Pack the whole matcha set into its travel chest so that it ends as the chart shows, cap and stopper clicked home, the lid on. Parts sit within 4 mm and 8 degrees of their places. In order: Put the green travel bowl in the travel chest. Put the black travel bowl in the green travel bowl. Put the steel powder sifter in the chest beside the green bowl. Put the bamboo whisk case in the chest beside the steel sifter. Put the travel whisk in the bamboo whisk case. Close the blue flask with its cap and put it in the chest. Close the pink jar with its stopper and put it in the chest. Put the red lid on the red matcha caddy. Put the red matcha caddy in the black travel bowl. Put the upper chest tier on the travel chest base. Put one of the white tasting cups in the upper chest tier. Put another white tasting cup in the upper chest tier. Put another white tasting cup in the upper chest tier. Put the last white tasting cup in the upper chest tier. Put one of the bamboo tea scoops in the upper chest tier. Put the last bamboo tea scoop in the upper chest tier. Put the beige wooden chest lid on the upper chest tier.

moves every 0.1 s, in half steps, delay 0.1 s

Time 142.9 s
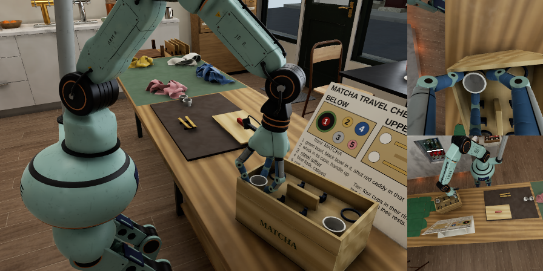C528 R530614404485599500599515502047t500468645i527516646m473516646e477502436

R500474500i501501500m498501500
R500472500i502501500
R500476500t500499501i502501501m498501501
R500486500
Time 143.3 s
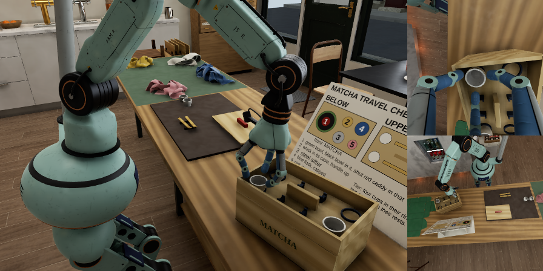C528 R530608404485599500599515502051t500467646i529517646m471517647e474500437

Rm499500500
hold
hold
R498480511t500491500i508504500m492504500
R495462525500504500500
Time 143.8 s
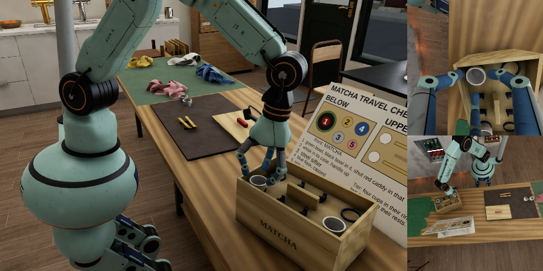C528 R530608404485599500599515502052t500466647i530517647m471517646e473499438

R483466560500508500500
R473482595500512500500m497502500
R467496618500514500500
R466506622500514502500
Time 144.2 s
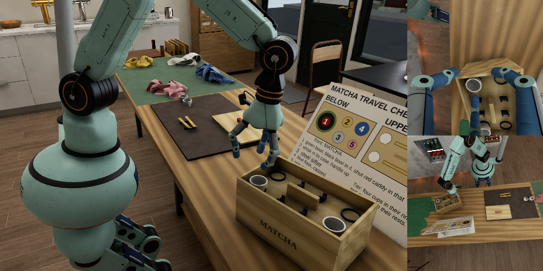C528 R526602420485599500599515495069t500457647i537521647m463521646e465492448

R464512625502516502500
R464514627502516500500
R464514627502516500500
R464514625502516500500
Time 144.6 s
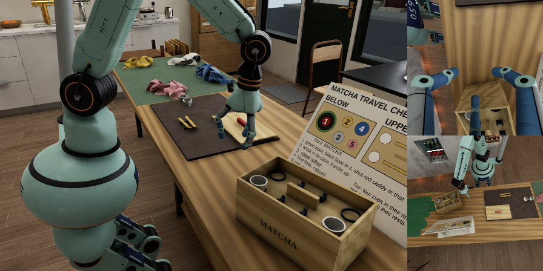C528 R516605451485599502597515482069t500457647i537521647m463521646e458488457

R466514624502516502500
R466516626502516502500
R466516626502516500500
R464514627502516500500
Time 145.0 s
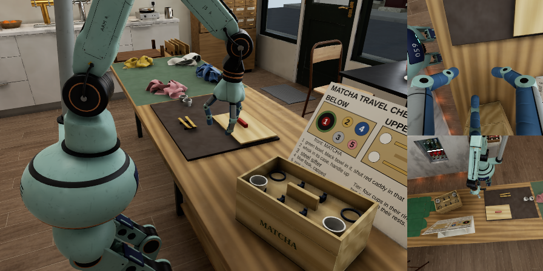C528 R509608475485599503595515472069t500457647i537521647m463521646e455487464

R466514624502516500500
R466514624502516500500
R464514627504514499500
R465516629504514501500
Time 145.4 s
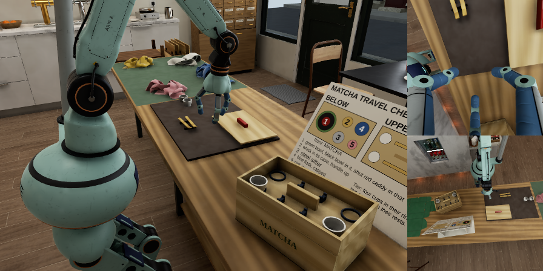C528 R501610502486599505591515461069t500457647i537521647m463521646e454488472

R466516626502516502500
R466516626502516500500
R467514628504516499500
R466514626504516499500
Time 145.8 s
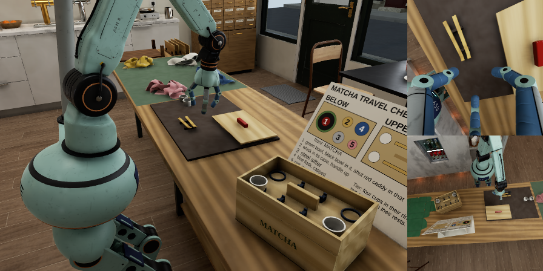C528 R493614530487599507586515451069t500457647i537521647m463521646e456492484

R467516628502516500500
R465516629502516502500
R465516629502516502500
R466516626502516500500
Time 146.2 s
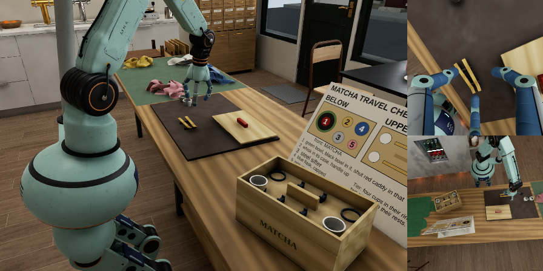C528 R485617558487599508579515441069t500457647i537521647m463521646e456500499

R467516628504516499500
R467516628504516499500
R465518629502516500500
R464522627502514500500
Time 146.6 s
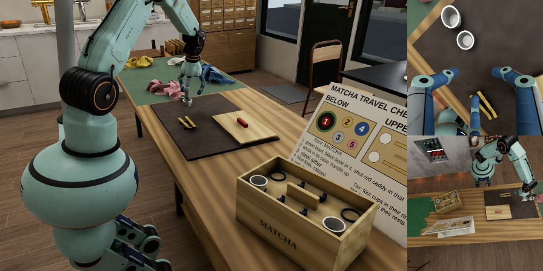C528 R477620585488599510572515432069t500457647i537521647m463521646e454511515

R467526618502514500500
R473532605502514500500
R481536575504510499500
R490534545
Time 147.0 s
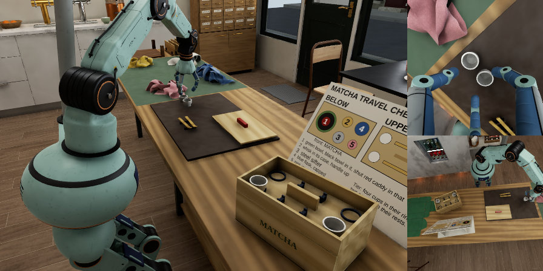C528 R469626609489599511565515425069t500457647i537521647m463521646e451527528

R497522519502502500500
hold
R500502502
hold
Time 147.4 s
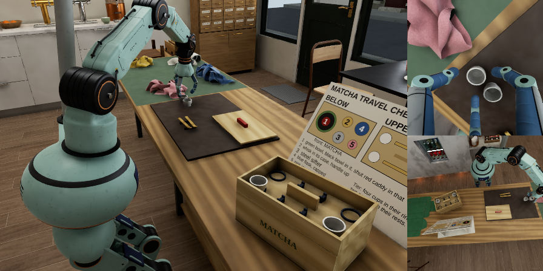C528 R469630613490599512564516425069t500457647i537521647m463521646e451530530

R500500500
R500502500t500506500i495497500m505497500
R500516500t500512500i489494500m510494500
R498530500t500513500i489494500m510494500
R498534500t500512500i489494500m510494500
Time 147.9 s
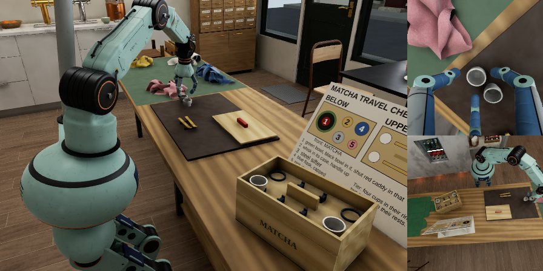C528 R468632613490599512564516425055t500465647i531518647m469518647e451532531

R500530500t500506500i495497500m504498500
R500518498t500504500i496498500m504498500
Rt500504498i495497498m504498498
R500502500t500510496i488493495m511493496
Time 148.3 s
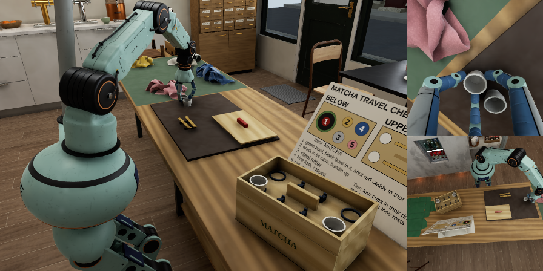C528 R468637613490599512564516425041t500472647i525514647m475515647e452534532

Rt500515493i482490491m517490492
Rt500515494i481489491m518489492
R500498500t500516493i480488490m520488490
R500484500t500518493i478487489m522487489
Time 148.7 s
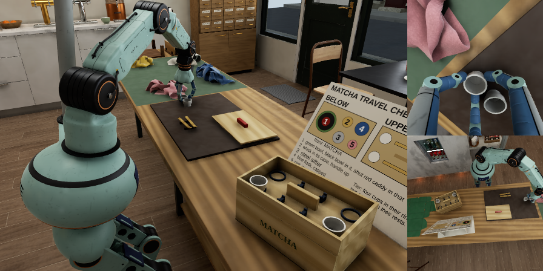C528 R468637613490599512564516425038t500474646i523514646m475514646e452534532

R500468500
R500454500
R500450500
R500454500
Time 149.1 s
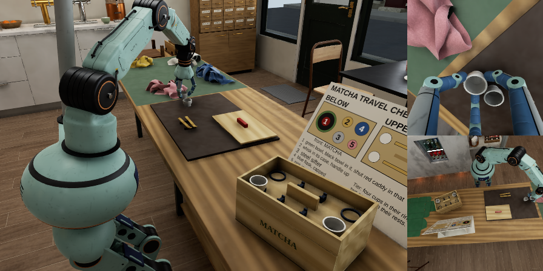C528 R468629613490599512564516425038t500475646i523514646m476514646e451529530

R500466500
R500480502t500516493i479488490m521487490
hold
hold
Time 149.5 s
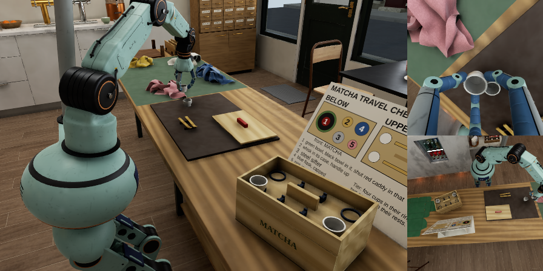C528 R468623613490599512564516425038t500475646i523514646m476514646e450527529

R505486485500502500500
R512468465500504500500
R523464437500508500500
R533468413500512500500
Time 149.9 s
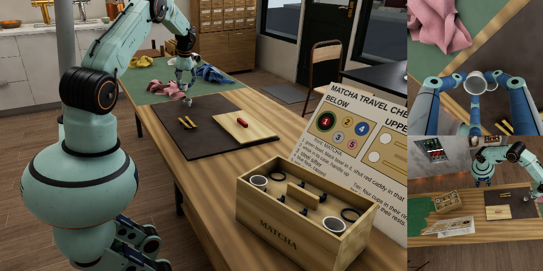C528 R470619608490599513562516423038t500475646i523514646m476514646e451519523

R539474393500514500500
R544480384498514500500
R544484384498514500500
R543484382498516500500
